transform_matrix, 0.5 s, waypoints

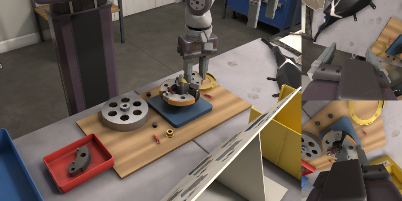R 448 99 109, 1 0 -100, 26 97 0, 34. L 403 400 193, 1 1 -100, 18 -98 -1, 94. Base. Camera 1022 -412 596, -68 42 -60, 54 84 -2
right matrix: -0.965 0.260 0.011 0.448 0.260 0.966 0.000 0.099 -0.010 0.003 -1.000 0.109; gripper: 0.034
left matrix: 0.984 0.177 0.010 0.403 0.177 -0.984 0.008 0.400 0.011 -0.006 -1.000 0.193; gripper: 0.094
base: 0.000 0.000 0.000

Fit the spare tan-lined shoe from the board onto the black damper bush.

right matrix: -0.965 0.261 0.011 0.448 0.261 0.965 0.000 0.098 -0.010 0.003 -1.000 0.097; gripper: 0.001
left matrix: 0.984 0.177 0.010 0.402 0.177 -0.984 0.007 0.399 0.011 -0.005 -1.000 0.193
